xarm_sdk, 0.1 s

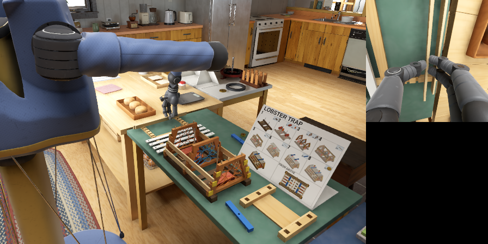R 629 326 835, -4 21 -98, -19 96 21, 1, tips 0 -12 176, 15 12 177, -15 12 178. Camera 96 -1127 1575, 35 82 -45, 92 -39 1
arm.set_servo_cartesian([629.4, 326.4, 834.9, 167.7, 0.0, -169.0])
arm.set_gripper_position(5)
arm.move_thumb(0.0, -11.5, 175.7)
arm.move_index(15.2, 11.9, 177.3)
arm.move_middle(-15.2, 11.6, 177.6)

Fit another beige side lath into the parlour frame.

arm.set_servo_cartesian([632.7, 302.2, 868.7, 168.2, -0.2, -165.9])
arm.set_gripper_position(0)
arm.move_thumb(0.0, 10.2, 163.5)
arm.move_index(15.2, -5.4, 169.6)
arm.move_middle(-15.2, -6.9, 169.1)
